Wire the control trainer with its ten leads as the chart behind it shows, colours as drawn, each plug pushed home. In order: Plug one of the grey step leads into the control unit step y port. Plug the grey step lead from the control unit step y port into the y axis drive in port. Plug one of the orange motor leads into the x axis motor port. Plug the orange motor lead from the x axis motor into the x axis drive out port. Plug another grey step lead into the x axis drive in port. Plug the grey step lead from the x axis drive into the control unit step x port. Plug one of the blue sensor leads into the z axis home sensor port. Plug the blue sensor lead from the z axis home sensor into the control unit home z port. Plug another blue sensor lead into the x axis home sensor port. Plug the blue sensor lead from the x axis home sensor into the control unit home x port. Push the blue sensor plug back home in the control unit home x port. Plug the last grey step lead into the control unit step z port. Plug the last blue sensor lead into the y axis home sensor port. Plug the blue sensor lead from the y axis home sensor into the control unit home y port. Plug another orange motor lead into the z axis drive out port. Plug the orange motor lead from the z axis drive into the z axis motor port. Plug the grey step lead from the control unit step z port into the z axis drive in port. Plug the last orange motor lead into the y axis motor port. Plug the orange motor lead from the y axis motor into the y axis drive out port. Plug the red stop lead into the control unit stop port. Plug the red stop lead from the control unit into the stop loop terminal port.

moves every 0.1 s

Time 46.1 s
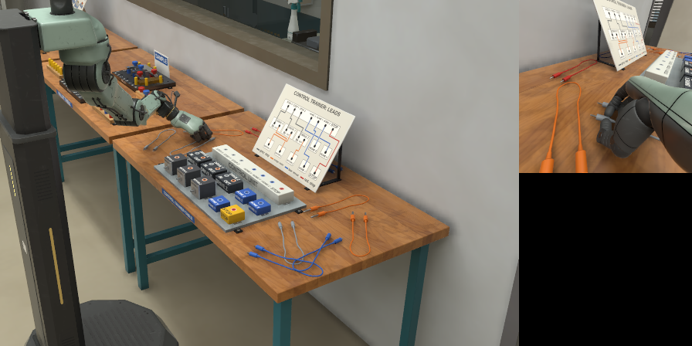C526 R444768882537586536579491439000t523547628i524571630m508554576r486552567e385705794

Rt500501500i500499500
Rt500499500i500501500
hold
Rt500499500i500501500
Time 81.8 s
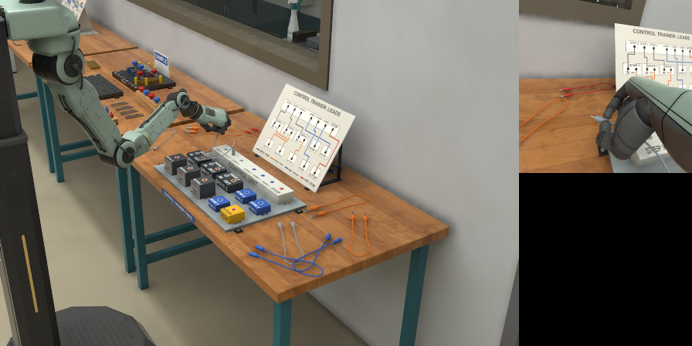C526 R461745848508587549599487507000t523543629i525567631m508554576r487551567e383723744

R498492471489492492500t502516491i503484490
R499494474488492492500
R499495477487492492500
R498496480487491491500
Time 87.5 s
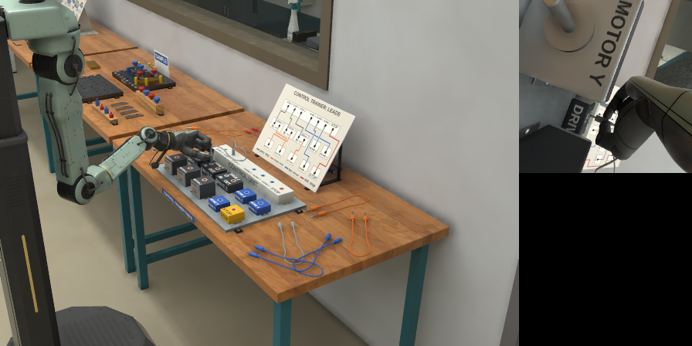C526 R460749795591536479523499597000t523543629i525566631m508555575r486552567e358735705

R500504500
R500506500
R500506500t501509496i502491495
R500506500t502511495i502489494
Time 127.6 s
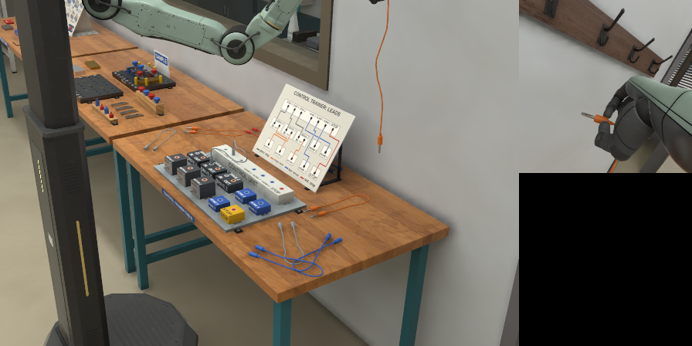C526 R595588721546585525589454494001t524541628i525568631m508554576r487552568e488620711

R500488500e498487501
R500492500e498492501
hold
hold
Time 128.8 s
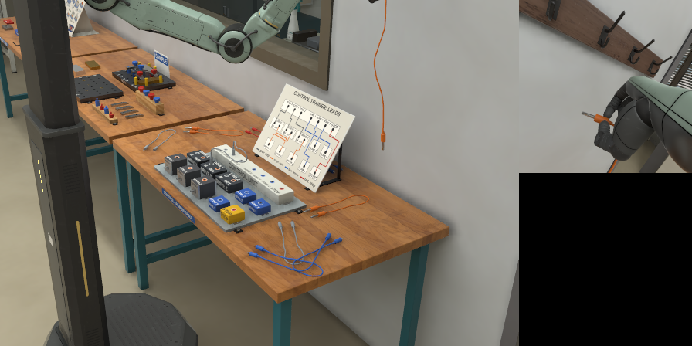C526 R594590722546585525589454494001t524541628i524568631m508554576r487552568e485621712

R484532508
R480536510500499501500t501509496i501492496
R476536512t502510496i502490495
R472532514500499499500t502512495i502489494
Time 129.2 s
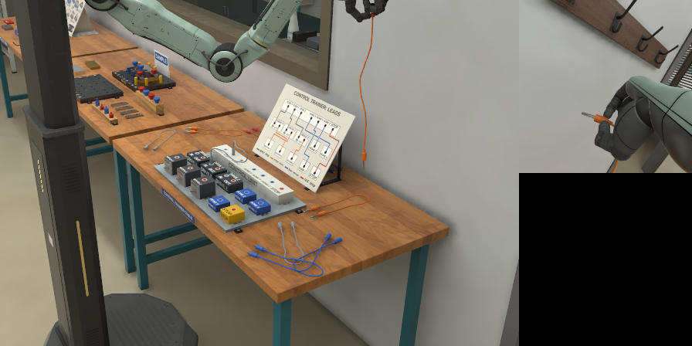C526 R587603726546585525589454495001t524541628i524568631m508554576r487552568e478637715

R467526516500498497500t502513494i503487493
R462518519499498496500t502515493i503486492
R460511521499498495500t502516492i503484491
R459506523500497494500i501484490
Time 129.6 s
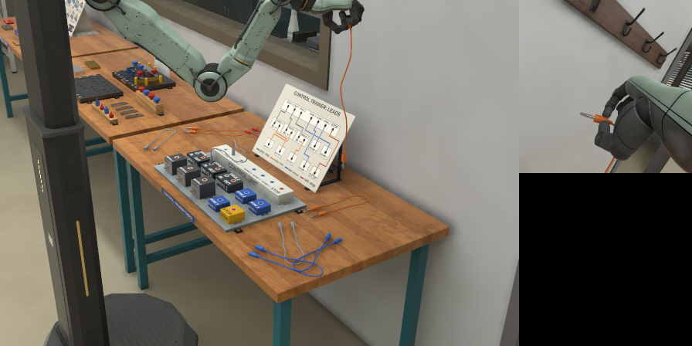C526 R569614734551582526585448497000t524541629i525568631m508554576r487552568e465654719

R459502526500496494500
R461500530500495495500i503485491
R464500534500494496500
R469500537500493497500
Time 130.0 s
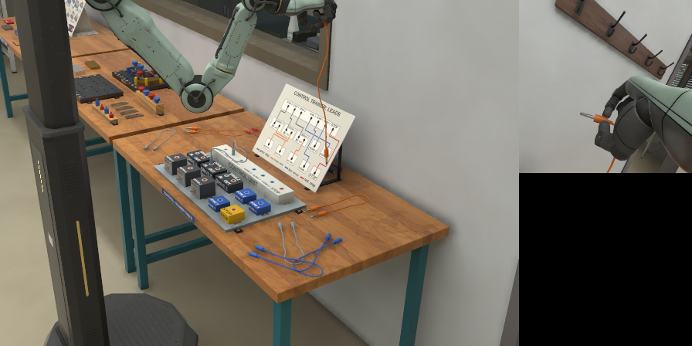C526 R552614746557577529580440502000t524541629i526568631m508554576r487552568e454664725

R472500540500493498500
R474500542500492499500
R475500543500492499500
R475499543501492499500
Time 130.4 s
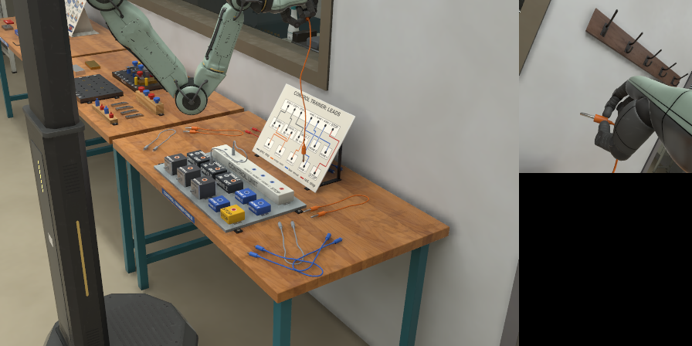C526 R540614765556575535577437511000t524541629i526568631m508554576r487552568e448668732

R474500542501491499500
R473500541501491499500
R473499540501491500500
R473500540500491500500
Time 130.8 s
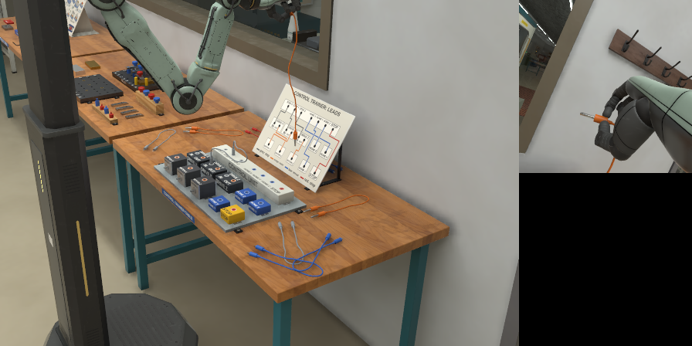C526 R528614783552574543575436519000t524541629i526568631m508554576r487552568e443670739

R472500540500491500500
R472500541501491500500
R472500540501491501500
R472500540500491501500
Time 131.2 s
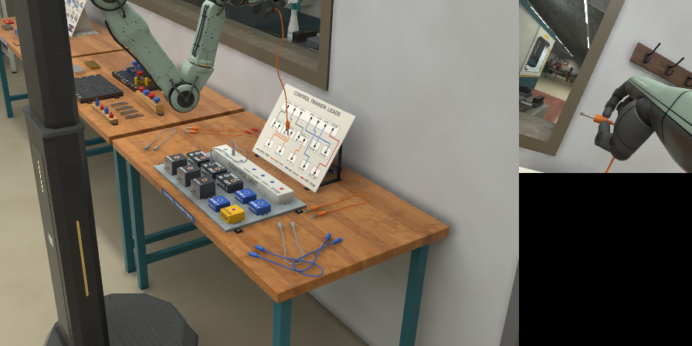C526 R515614801546574549571436529000t524541629i526568631m508554576r487552568e439671746

R472500540500490501500
R472500540500490501500
R472500539500491501500
R472499539500491502500
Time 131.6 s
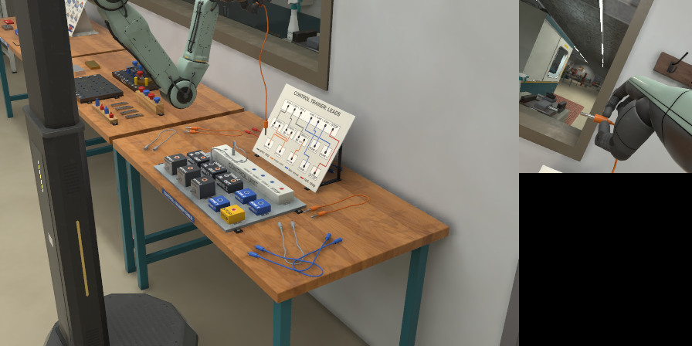C526 R502614819538575555567437539000t524541629i526568631m508554576r487552568e435671754

R472499540500490502500
R471500540500490502500t503516491i501484490
R471500539499491502500
R472500539499491502500
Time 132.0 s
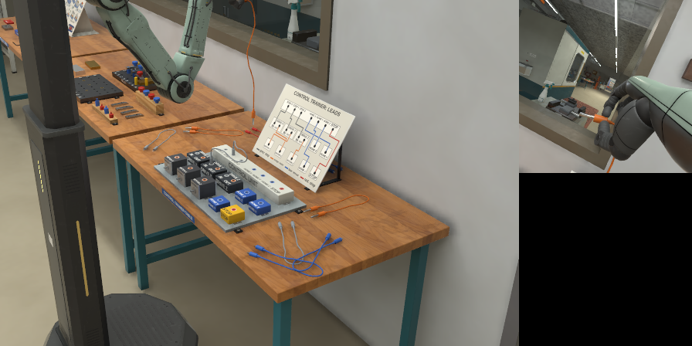C526 R489614837528576558563440549001t525541629i528568632m508554576r487552568e432669762

R471500540499491503500
R470500539499491503500
R470500537498492502500
R468499535498492502500
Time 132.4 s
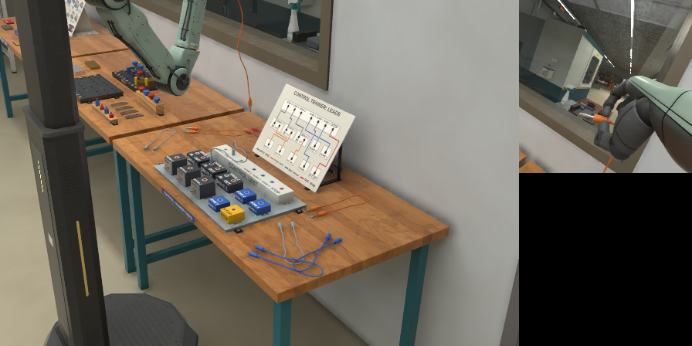C526 R475615854518579559559443558001t525541629i529568632m508554576r487552568e429666772

R465499533499491502500
R462500530499491502500
R460500527499492501500
R458500523499492501500t503515492r500500499
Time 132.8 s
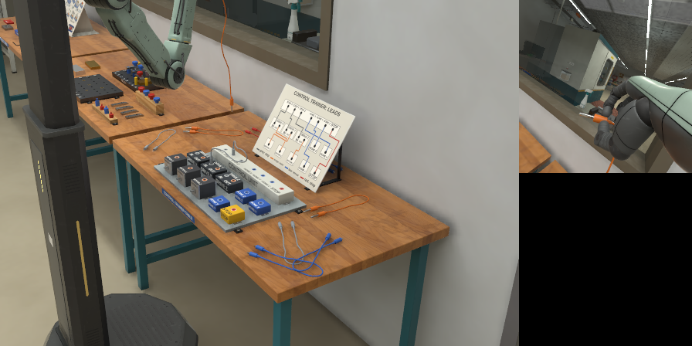C526 R460615866509580559553446566001t525541629i529568632m508554576r487552568e423664779

R456499520500492501500t503514493i499485491m500501499
R455499517500492501500t503515492i499485490
R454500513500492501500t503517492i501484490
R454503509500492501500t503517491i503485491
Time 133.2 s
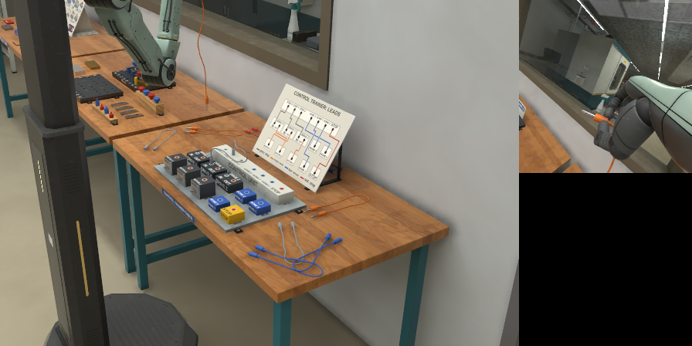C526 R438615875500581559544447572001t525541629i524568631m508555575r487552567e415663784

R456507505499492501500
R462515501498493502500
R469524498496495502500
R478533498493497503500
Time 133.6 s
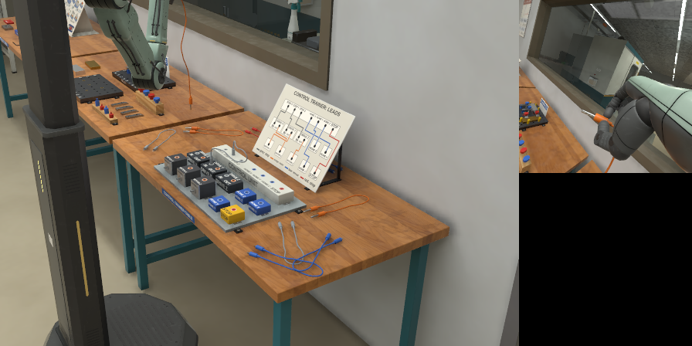C526 R420622876493583556538451578001t525541629i524568631m508555575r487552567e407667781

R485540498491498503500
R492546498489499503500t503515492i503487492
R496548499488500504500t502510495i502491495
R499548498488500504500t500507497i500493496
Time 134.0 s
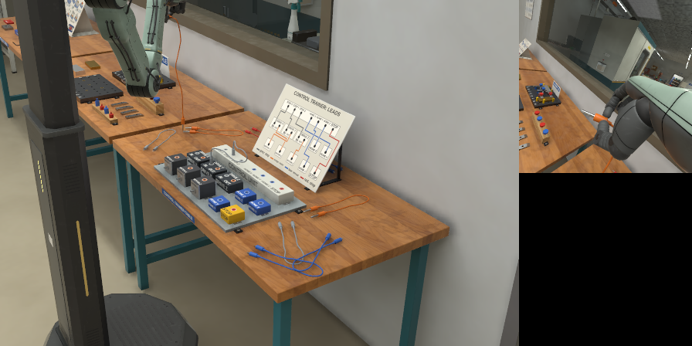C526 R415641874488590542539466585001t526541629i526568631m508555575r487552567e403672775

R501547495489501503500t500509496i500491495
R502543489490502502500t501511495i502490494
R503538481491502502500t501513494i502489494
R505533473493503502500t501514493i502487492
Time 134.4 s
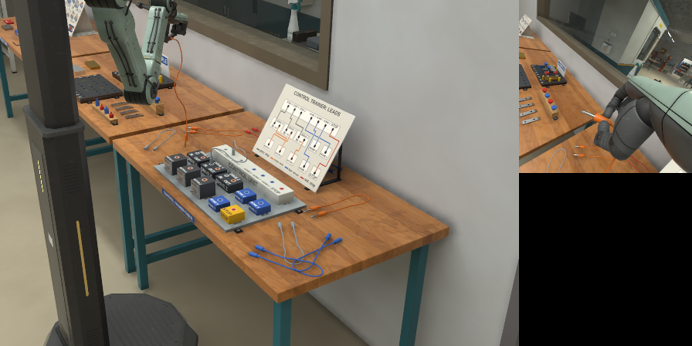C526 R416661869485595528542481589001t525541629i525568631m508555575r487552567e402676767

R507530467495504501500t501510495i502491495
R508528463495505501500t501507496i501493496
R508528461495505501500t501508496i502492496
R508529462494505502500t501510495i502491495
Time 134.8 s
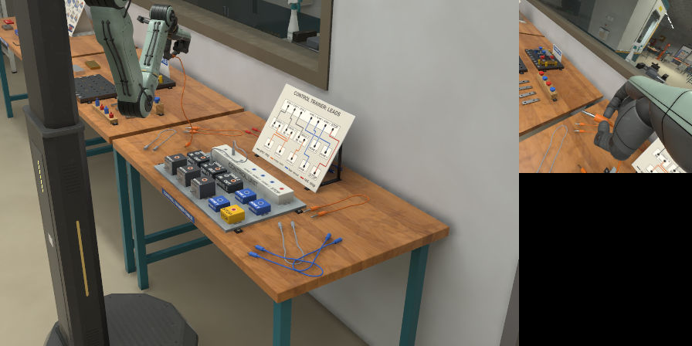C526 R420674853485597522549488587001t525541629i524568631m508555575r487552567e399682752

R508529463493505502500t501512495i502489494
R507527464492504500500t501513494i502488493
R507524466492503498500t502515493i503486492
R507519467491503495500t502516492i503485491
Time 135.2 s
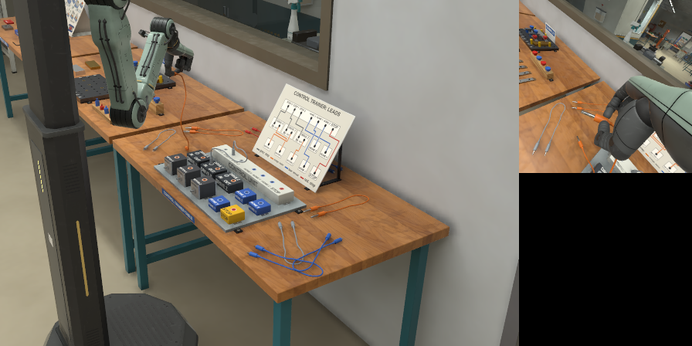C526 R423686837486598513554497584001t525541629i526568631m508555575r487552567e396685738

R508514468490502492500t501515492i501486491
R508509469490501488500t502516492i499484490
R507507470490500486500t502516491
R507506470489500485500t503516491i503485491
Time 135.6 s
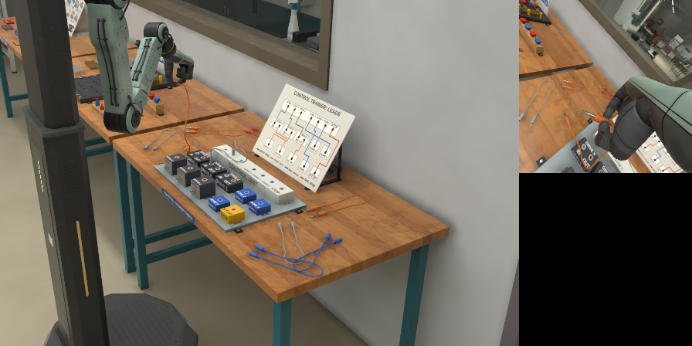C526 R427691824500600501556500583001t524541629i524568631m508555575r487552567e393686729

R508506470489500485500
R508507470489500485500
R508509470489500485500
R508511469489500484500i500484490
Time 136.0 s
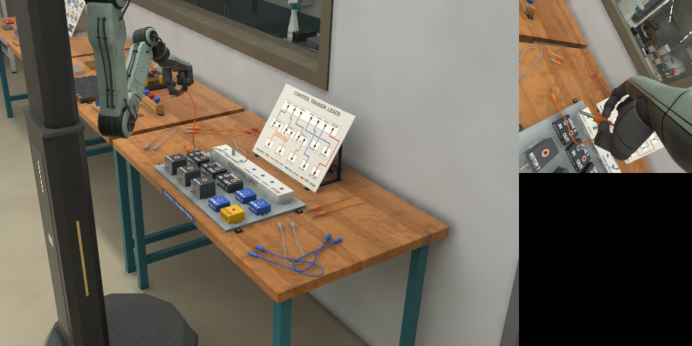C526 R432694808525595484556500583001t525541629i528568632m508555575r487552567e390686720

R507512469489500484500t502515492i500485491
R507514469489500485500t502516492
R507514472490500486500t502516491i501484490
R505509483494500491500t502515492i502487492
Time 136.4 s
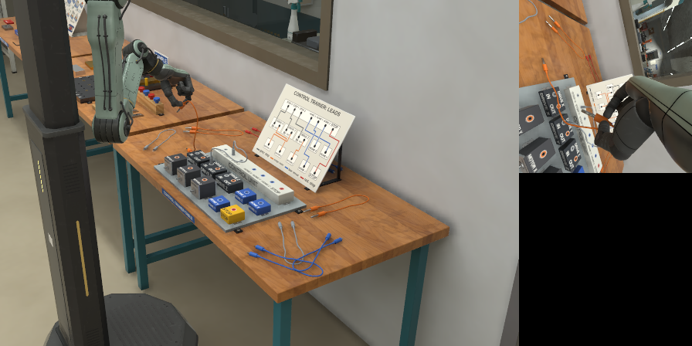C526 R436699794546584470556500583001t524541629i525568631m508555575r487552567e389684706

R502503495t502510495i501490495
R500501500499500500500t502508496i501492496
Ri501493496
R500500499t501508496
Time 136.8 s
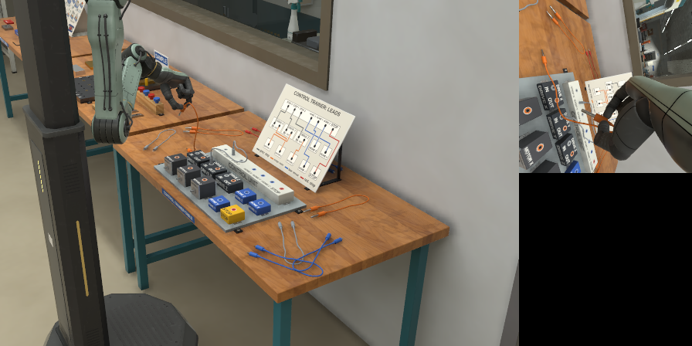C526 R437700793548582468556500583001t525541629i525568631m508555575r487552567e390684704

R503507489496500495500
R506517478492500489500
R507525472490500486500
R506530472490500485500
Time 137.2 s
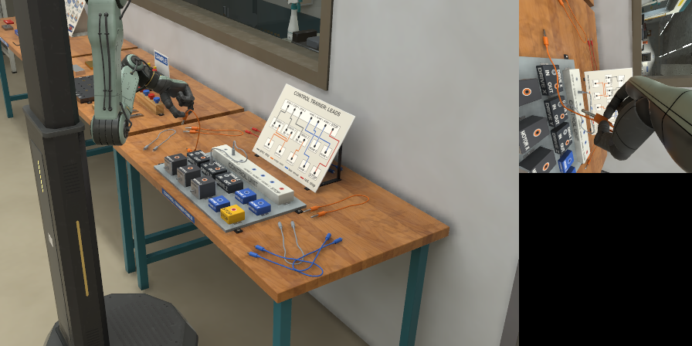C526 R440706784558571460556501583001t525541629i524568631m508555575r487552567e391682696

R506535475491500486500
R505538479492499488500t501510495i502491495
R504537484494499491500t501512494i502489494
R503533488495500493500t501513493i502488493
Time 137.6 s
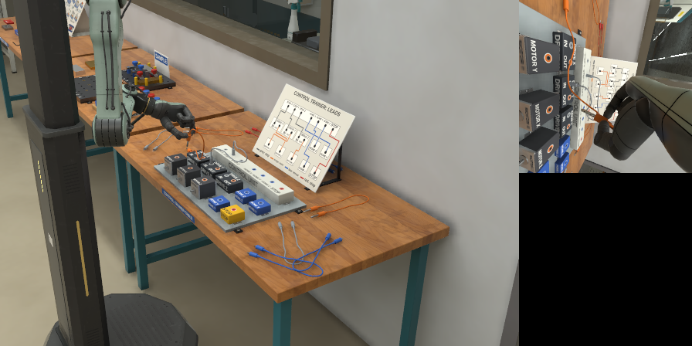C526 R442720775570555454555500583001t525541629i524568631m508555575r487552567e394679689

R502524493t501515492i503486492
R500515498499500499500t501516491i503485491
R500508499t501516492i503486492
R500503499t500511495i500489494
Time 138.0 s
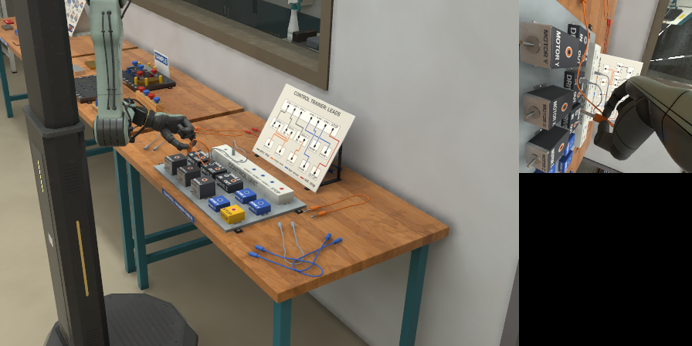C526 R443729773572549452556500583001t525541629i527568631m508555575r487552567e394680690

Rt500508496i498492495
R500500500
Ri501493496
hold
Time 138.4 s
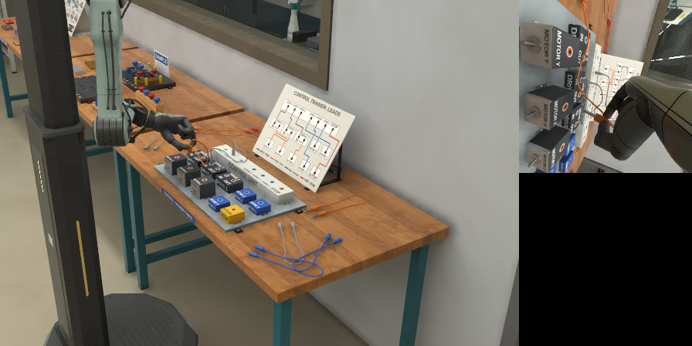C526 R443729772572550452556500583001t525541629i524568631m508555575r487552567e394679690

hold
R499502500499500498500
R499505501497500496500
R499510502494500494500
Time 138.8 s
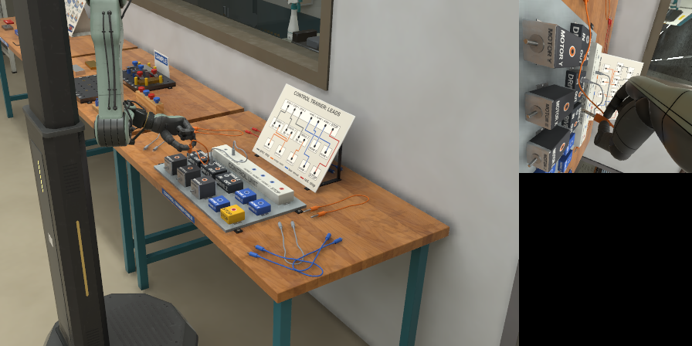C526 R443730772573547451556500583001t525541629i524568631m508555575r487552567e395680691

R498513502491500491500
R498514503491500490500
R498513502492500492500t501510495i502491495
R498509501494500495500t501512494i502489494
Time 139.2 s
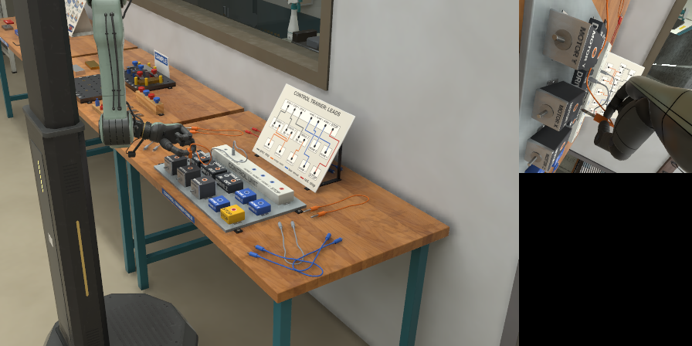C526 R443735773579530446556503583001t525541629i524568631m508555575r487552567e396682699

R499505501497500498500t501513493i502488493
R500503500
Rt501509496i502492496
Rt500508496i501493496
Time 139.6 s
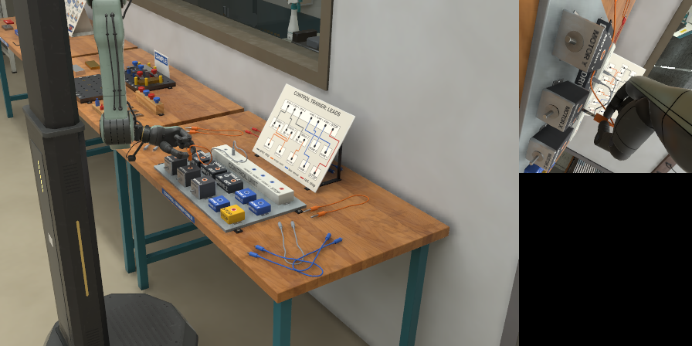C526 R442737773579526445556504583001t525541629i524568631m508555575r487552567e396683701

hold
hold
hold
R500501499
hold
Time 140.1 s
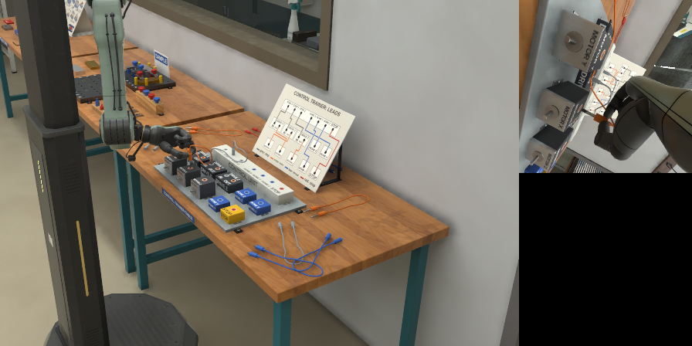C526 R442737773579527445556504583001t525541629i524568631m508555575r487552567e396683701

R500502500
R500503500
R500503500
R500503500
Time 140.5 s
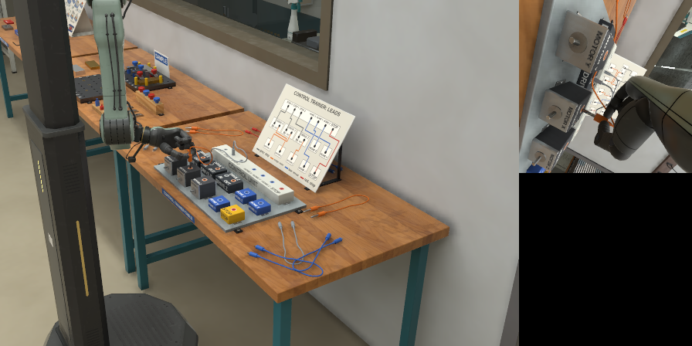C526 R442738773579527445556504583001t525541629i524568631m508555575r487552567e396683701

R500503500
R500503500
R500502500
R500501500
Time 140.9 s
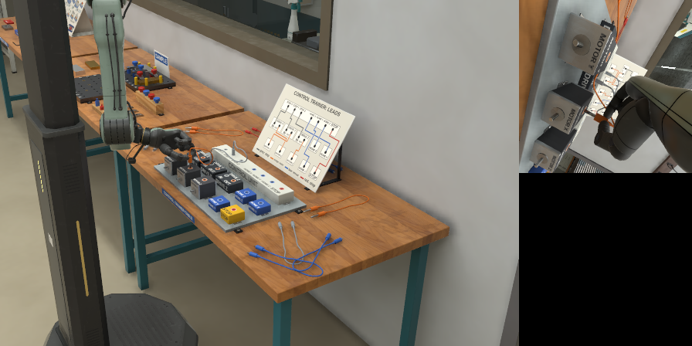C526 R442739773579527445556504583001t525541629i524568631m508555575r487552567e395683702

hold
hold
R500501500
R500502500
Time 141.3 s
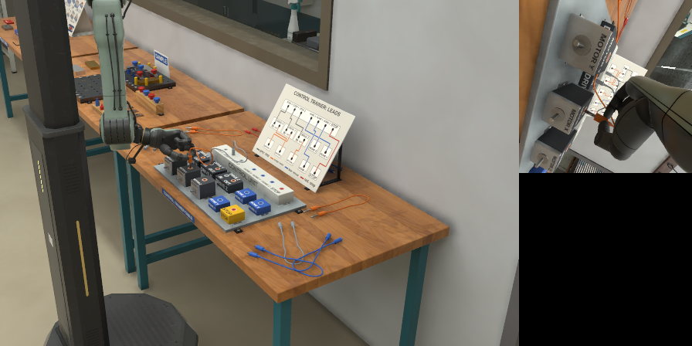C526 R442739773579527445556504583001t525541629i524568631m508555575r487552567e395683702

R500503500
R500504500
R500505500
R500507500t500509495i502491495
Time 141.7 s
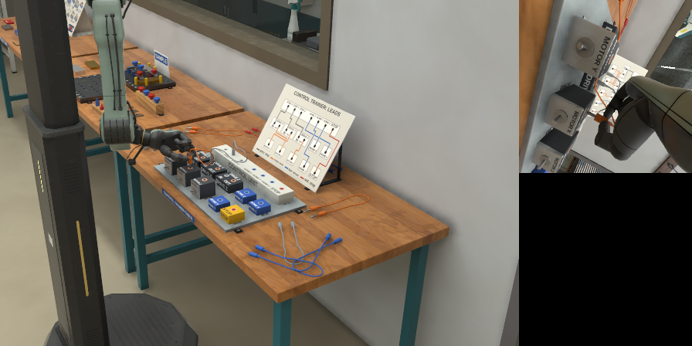C526 R442741773579527445556504583001t524541629i524568631m508555575r487552567e395683703

R500507500t501511495i502489494
R500504500t501512494i502488493
R500502499t502514493i503486492
R500502499t502515492i503485491
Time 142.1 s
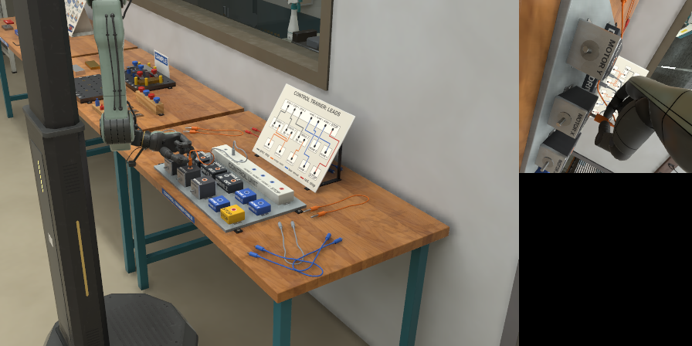C526 R442742773579527445556504583001t524541629i524568631m508555575r487552567e395683703

Rt502516492
Ri501483490
Ri499483489
hold
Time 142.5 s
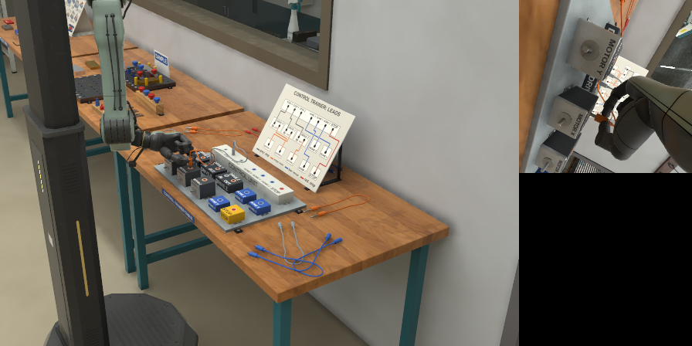C526 R442743773579527445556503583001t523542629i528569632m508555575r487552567e395683704

Rt502512494i500486491
Rt501504498i500495497
R501500499t500499500i501500500
R501500499i499501500
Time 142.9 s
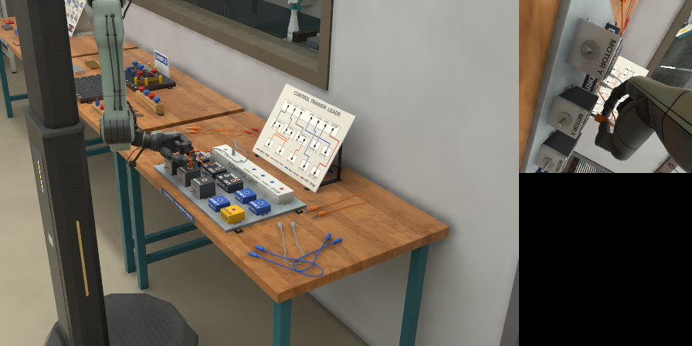C526 R442743773579527445556504583001t523541629i528569632m508555575r487552567e395683703

R501498500t500499500
R502495499t500499500i500502500
R502492498t500497500i501504500
R502492498t499495500i499507499m500499504r500499504
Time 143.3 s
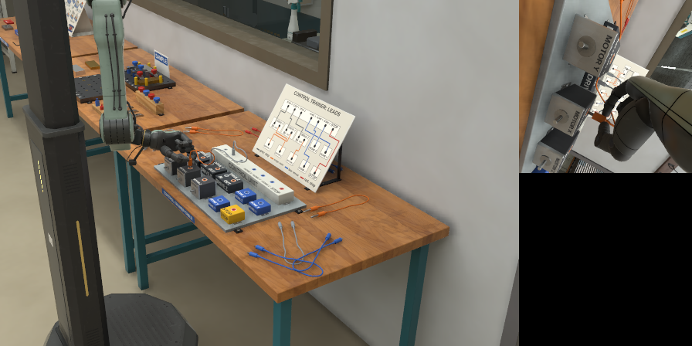C526 R443741773579527445556504583004t524540629i528571632m508555575r487552567e395683702

R502493498t499496500i497505499m500499507r500498506
Rt499499500i497501499m500500507r500499507
R500499500t500502500i498499499m500500507r500499507
Ri498499499m500499506r500499506
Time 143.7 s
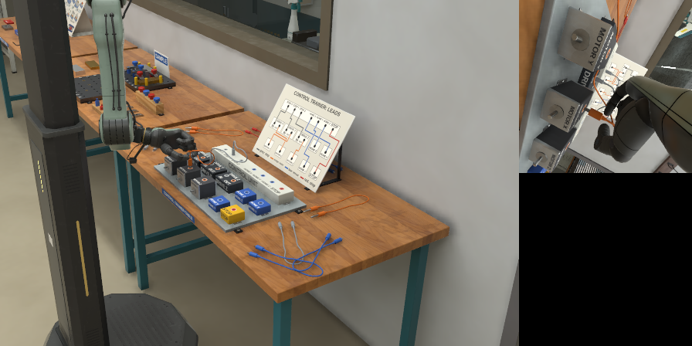C526 R443739772579527445556504583009t523536629i525575631m508554584r487550575e395683701

Rt500502500m500499505r500499504
Ri499498500m500499504r500499503
Rt499503500i500495500
hold
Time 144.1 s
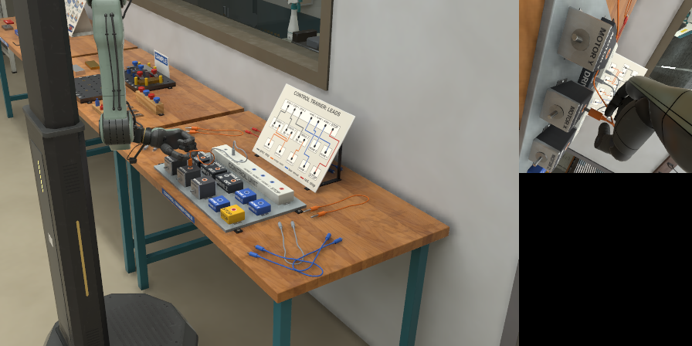C526 R443739772579527445556504583005t522539629i524573631m508552589r487548580e395683701

Rt500504500i501495500
Ri500495500
Rt500503500i500495500
Rt500503500i501495500
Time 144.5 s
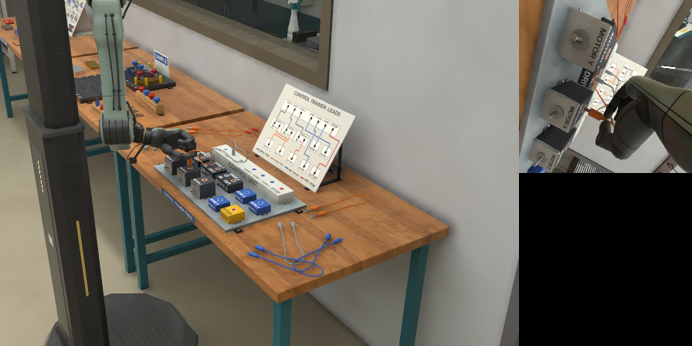C526 R443739772579527445556504583000t522543629i525567631m508552590r487548580e395683701

Rt500504500i501495500
Rt500500499i500499499
Rt501507496i501493496m500500498r500500498
Rt502514492i503486491m500499496r500500496
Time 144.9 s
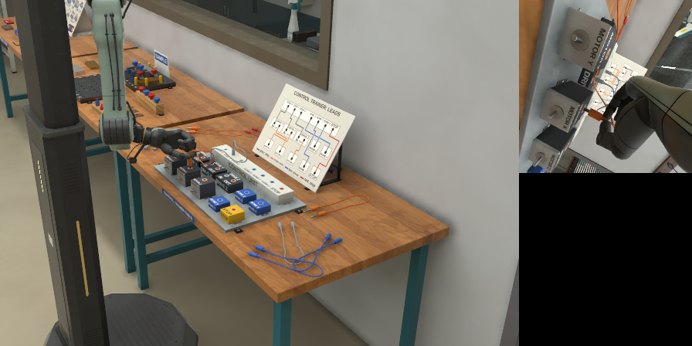C526 R443739772579527445556504583000t522544629i525565631m508552589r487548580e395683701

Rt503518490i504483489
Rm500500496r500500496
R500501500m500500496r500500497
R500503500m500500496r500500497
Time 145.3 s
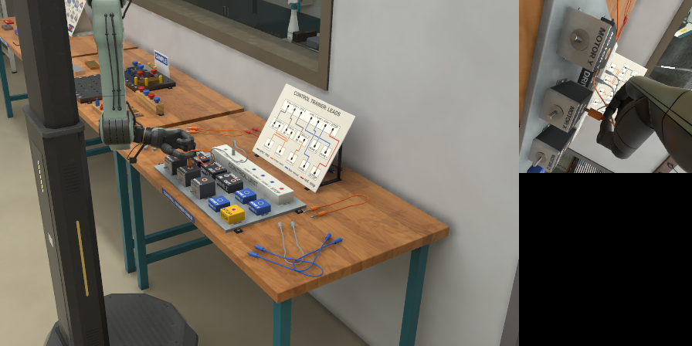C526 R443739772579527445556504583000t522545628i525563630m508552584r487548574e395683701

R500505500m500500496r500500497
R500507499m500500496r500501497
R500509499i503484490m500500496r500501497
R500510499
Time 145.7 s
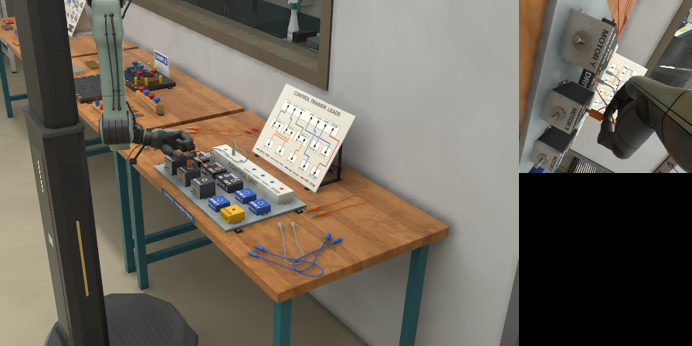C526 R443740772579527445556503583000t521546628i525564630m508552579r487549571e395683701

R500511498m500501498r500501498
R500510498
R500509498
R500510497m500502499r499502499
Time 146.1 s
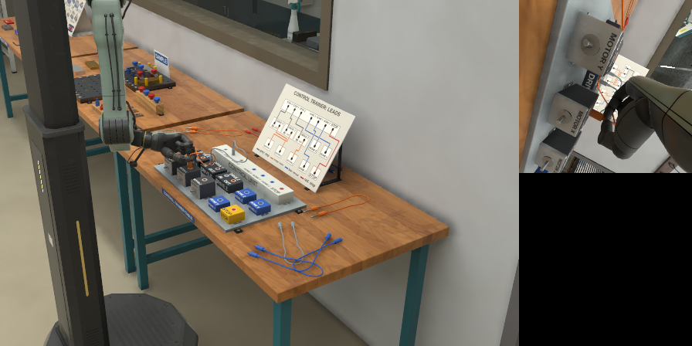C526 R443742772579527445556503583000t520546628i526564630m508553577r487550569e395683702

R500511497499500500500
R500511497
R500511497
hold
